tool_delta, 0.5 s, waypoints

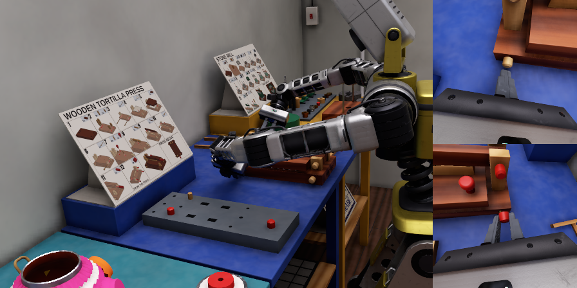R 137 565 1682, -49 69 -54, -86 -28 43, 19. L 13 617 1448, 18 73 66, 86 20 -46, 0. Base. Camera 643, -3 33 95, 100 9 0

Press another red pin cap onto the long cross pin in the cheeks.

R486492520500500505481 L500501501 B500500500
